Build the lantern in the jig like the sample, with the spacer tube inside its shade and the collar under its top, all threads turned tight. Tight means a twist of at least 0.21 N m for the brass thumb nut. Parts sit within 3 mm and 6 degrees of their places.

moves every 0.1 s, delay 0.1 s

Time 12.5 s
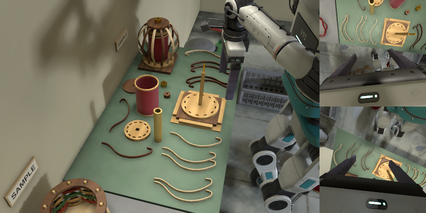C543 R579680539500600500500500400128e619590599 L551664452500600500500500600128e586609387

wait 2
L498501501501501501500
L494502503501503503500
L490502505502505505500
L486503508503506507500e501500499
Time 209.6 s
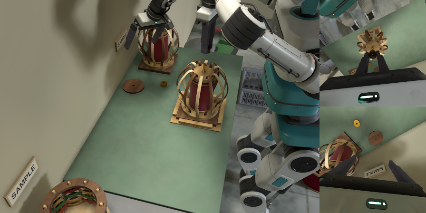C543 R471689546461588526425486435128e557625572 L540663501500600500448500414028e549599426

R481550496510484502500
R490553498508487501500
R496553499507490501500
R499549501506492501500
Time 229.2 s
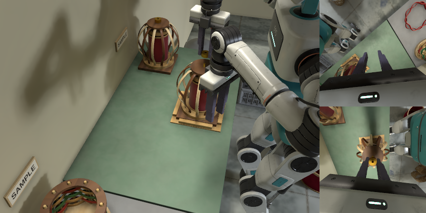C543 R540671501500600500586500450029e560614572 L540674425500600500428500430040e578625363

R500512500
R500509500
R500509500
R500509500
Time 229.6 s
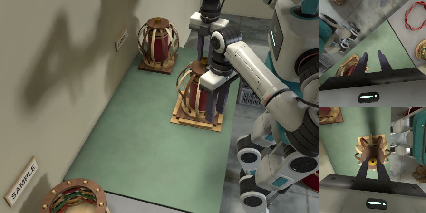C543 R540676501500600500586500450029e560616573 L540674425500600500428500430040e578625363

R500508500
R500504500e501498500
R500501500
hold
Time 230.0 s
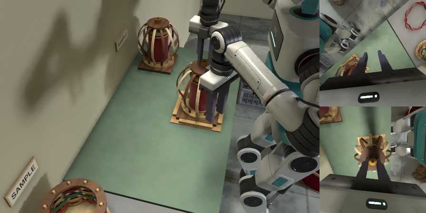C543 R540678501500600500586500449029e560616573 L540674425500600500428500430040e578625363

hold
R500501500500524500500
R500501500500549500500
R500501500500558500500e505487499
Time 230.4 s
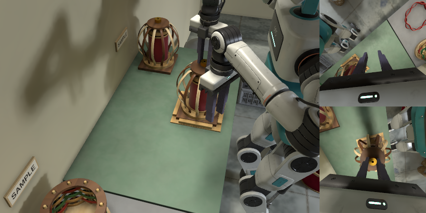C543 R540678501500600500563500423029e560615573 L540673425500600500428500430040e578625363

R500501500500558500500
R500501500501558500500
R500501500501558500500e506485497
R500501500501558500500
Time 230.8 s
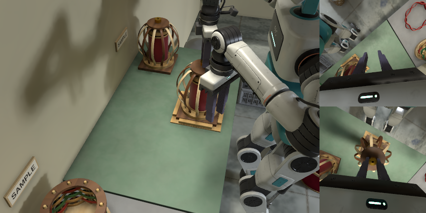C543 R540678501500600500481500402029e563609573 L540673425500600500428500430040e578625363

R500501500501558500500
R500501501501558500500e508484495
R500501501501558500500
R500501501501559500500
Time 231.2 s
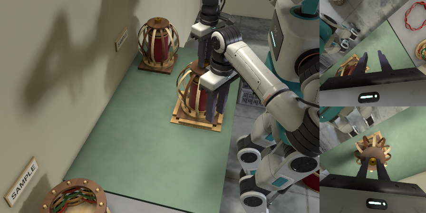C543 R540678501500600500412500452029e566602571 L540674425500600500428500430040e578625363

R500501501501559500500e510483493
R500501501501558500500
R500501501501558500500e511482491
R501501501500558500500
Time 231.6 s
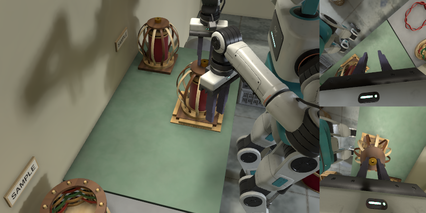C543 R540678501500600500408500538029e571595568 L540673425500600500428500430040e578625363

R501501501501558500500
R501501501501558500500e513482486
R501501501500558500500
R501501500500558500500e515483483
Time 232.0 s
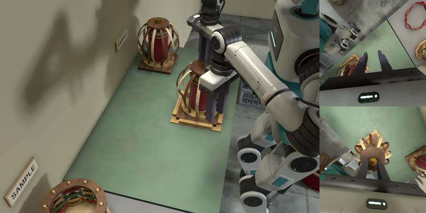C543 R540678501500600500481500598029e576587563 L540674425500600500428500430040e578625363

R501501500500558500500
R501501500500558500500
R501501500500558500500
R501501500500558500500e508493489
